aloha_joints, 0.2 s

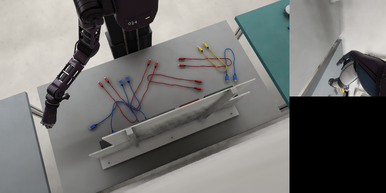R joints -11 9 56 83 25 -29 -71, 246 -580 947, -8 -70 -71, 99 -12 0, 28, tips 13 11 104, 13 67 105, 6 36 62, -9 33 56, -18 33 50. Torso joints 923. Base. Camera 638 -170 2058, -29 9 -95, 36 93 -2
[-0.198, 0.162, 0.970, 1.453, 0.435, -0.513, -1.246, 0.35, 0.013, 0.011, 0.104, 0.013, 0.067, 0.105, 0.006, 0.036, 0.062, -0.009, 0.033, 0.056, -0.018, 0.033, 0.050, 0.923, 0.000, 0.000, 0.000]

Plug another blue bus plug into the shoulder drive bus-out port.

[-0.200, 0.154, 0.971, 1.465, 0.431, -0.516, -1.244, 0.35, 0.013, 0.012, 0.104, 0.013, 0.067, 0.105, 0.006, 0.036, 0.061, -0.009, 0.033, 0.056, -0.017, 0.033, 0.050, 0.923, -0.004, 0.005, 0.020]
